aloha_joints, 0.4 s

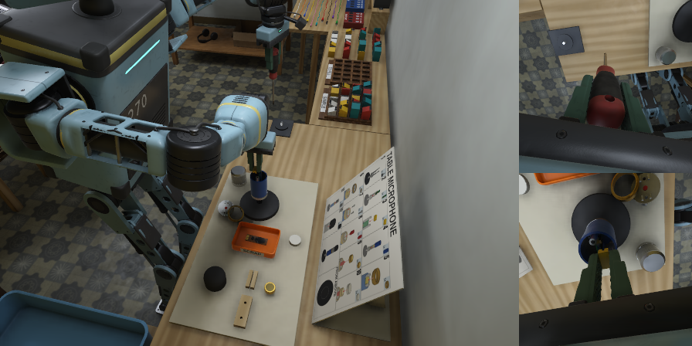R joints 101 9 -106 99 -94 75 -1, 382 15 180, 0 -2 -100, -100 -2 0, 11. L joints 123 65 -99 122 -77 94 37, 371 301 364, 1 0 -100, -34 -94 -1, 31. Torso joints 502. Base. Camera 582 -687 889, -18 68 -71, 97 24 -2
[2.151, 1.132, -1.731, 2.129, -1.350, 1.638, 0.639, 0.29, 1.757, 0.162, -1.846, 1.723, -1.632, 1.316, -0.015, 0.10, 0.502, 0.000, 0.000, 0.000]

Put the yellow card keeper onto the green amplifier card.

[2.155, 1.133, -1.728, 2.130, -1.348, 1.641, 0.640, 0.00, 1.764, 0.161, -1.872, 1.713, -1.629, 1.289, -0.023, 0.08, 0.501, 0.000, 0.000, 0.000]
